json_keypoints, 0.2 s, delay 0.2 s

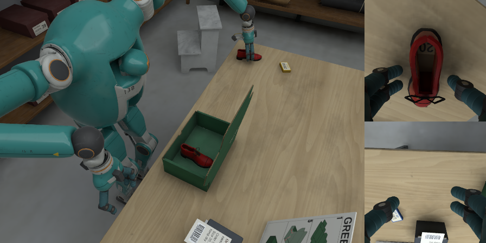R 363 -397 970, 16 1 -99, -9 100 0, 72, tips 0 -45 146, 12 43 147, -12 43 147. L 424 630 825, 18 9 -98, -44 90 0, 61, tips 0 40 145, 12 -39 146, -12 -39 146. Base. Camera 683 -615 1674, -32 58 -75, 89 46 -1
{"right": {"points": [344.1, -398.7, 1088.5, 367.2, -442.5, 970.0, 359.2, -351.3, 970.1], "thumb": [0.0, -45.2, 145.6], "index": [11.5, 43.4, 146.6], "middle": [-11.5, 43.4, 146.6]}, "left": {"points": [402.0, 618.9, 942.6, 405.5, 666.3, 825.1, 441.8, 593.3, 825.0], "thumb": [0.0, 39.6, 145.2], "index": [11.5, -38.8, 146.2], "middle": [-11.5, -39.1, 146.4]}, "base": [0.0, 0.0, 0.000]}

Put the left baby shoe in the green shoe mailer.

{"right": {"points": [344.4, -398.6, 1088.3, 367.4, -442.5, 969.7, 359.4, -351.2, 969.8], "thumb": [0.0, -45.4, 145.6], "index": [11.5, 43.7, 146.6], "middle": [-11.5, 44.5, 146.6]}, "left": {"points": [402.0, 619.0, 942.7, 408.1, 661.2, 825.2, 439.2, 598.6, 825.1], "thumb": [0.0, 33.0, 145.2], "index": [11.5, -32.5, 146.2], "middle": [-11.5, -32.6, 146.4]}}
